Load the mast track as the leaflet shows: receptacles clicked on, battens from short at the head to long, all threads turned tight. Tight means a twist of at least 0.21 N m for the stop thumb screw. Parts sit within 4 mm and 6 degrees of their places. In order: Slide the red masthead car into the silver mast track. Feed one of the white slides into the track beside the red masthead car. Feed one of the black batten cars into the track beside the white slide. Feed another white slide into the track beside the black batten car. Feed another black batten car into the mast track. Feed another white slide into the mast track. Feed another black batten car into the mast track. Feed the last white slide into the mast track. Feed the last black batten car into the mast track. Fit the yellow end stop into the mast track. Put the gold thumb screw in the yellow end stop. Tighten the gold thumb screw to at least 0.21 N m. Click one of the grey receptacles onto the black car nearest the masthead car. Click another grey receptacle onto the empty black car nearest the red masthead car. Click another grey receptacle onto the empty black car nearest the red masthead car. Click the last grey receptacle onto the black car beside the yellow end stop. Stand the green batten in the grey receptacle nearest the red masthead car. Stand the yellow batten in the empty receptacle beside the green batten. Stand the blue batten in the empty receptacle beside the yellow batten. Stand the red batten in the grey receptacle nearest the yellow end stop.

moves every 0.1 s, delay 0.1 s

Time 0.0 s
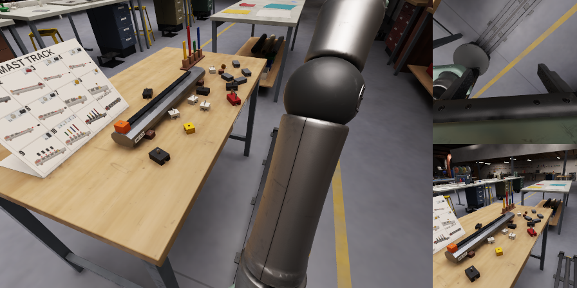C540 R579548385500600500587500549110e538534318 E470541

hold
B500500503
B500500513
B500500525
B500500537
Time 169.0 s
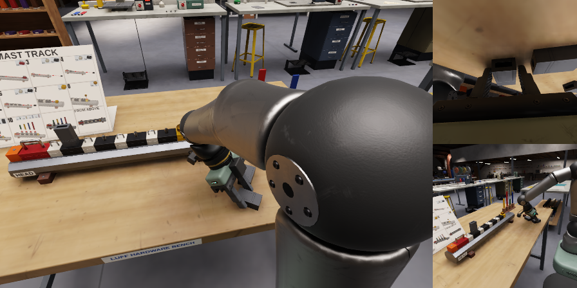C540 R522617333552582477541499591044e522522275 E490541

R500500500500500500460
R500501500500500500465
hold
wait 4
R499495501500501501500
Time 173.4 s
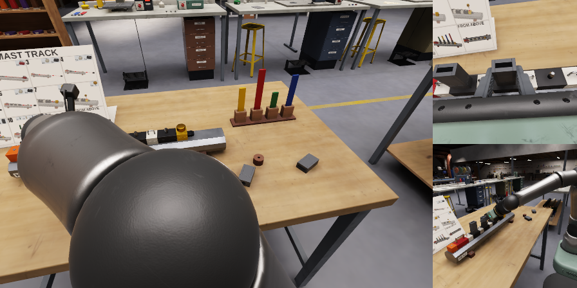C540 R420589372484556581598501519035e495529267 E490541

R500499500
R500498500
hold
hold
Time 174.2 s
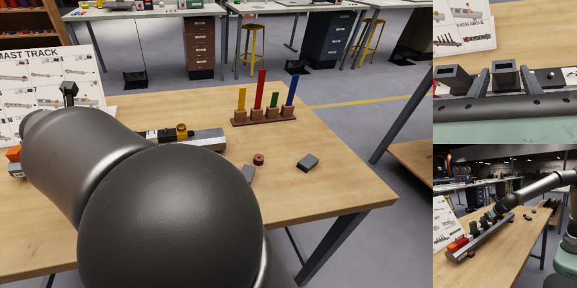C540 R421588372484558580598500519052e496529268 E490541

R500500499
R501497495
R503491490500500500506
R505481486498500499500
R508472486495502499500
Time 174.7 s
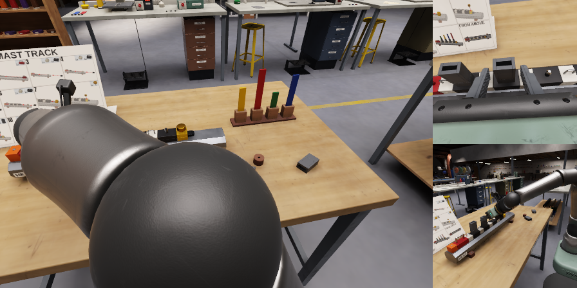C540 R421585369484558580598500519052e498528267 E490541

R518467492488505498500
R528468497480507497500
R539476500474508497500
R547487499471508497500
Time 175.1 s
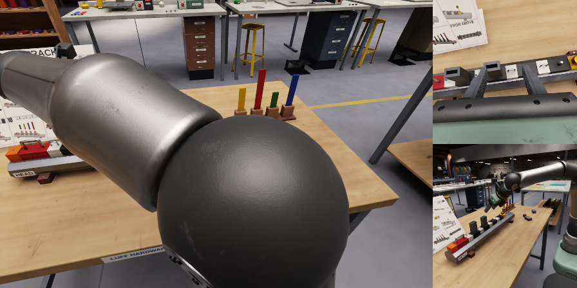C540 R431572365492575566599500511058e506525270 E490541

R554497499470509498500
R558504498470510499500
R559509498470510500500
R559512497471509501500
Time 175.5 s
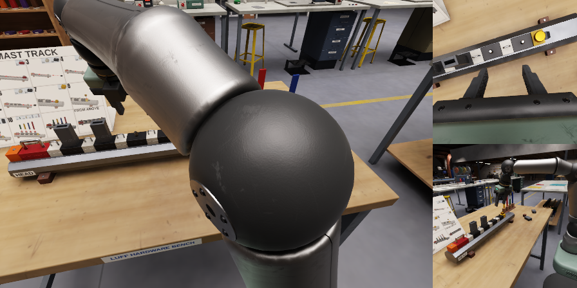C540 R455571364500596528600500497058e510525276 E490541

R558516496472509502500
R557517496473509503500
R557519495473509503500e498505522
R557521495474508504500e497507524
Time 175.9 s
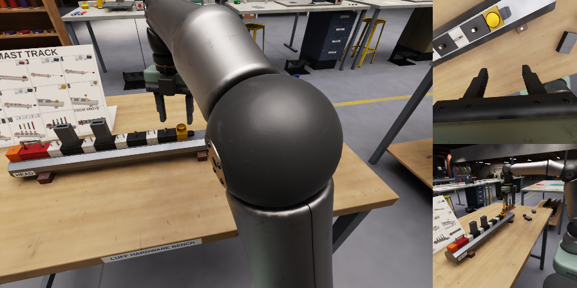C540 R480577363497599487599501484058e512526284 E490541

R554522494475508505500
R553523494476508505500
R550524492478507505500
R548526491479507506500
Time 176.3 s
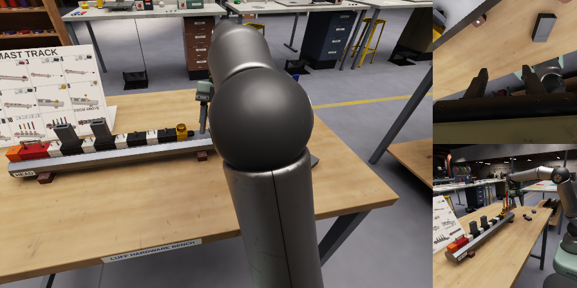C540 R503587360486587453596500472058e512529295 E490541

R543528489482506505500
R537528488487505504500
R526522488492503502500
R516515492496501501500
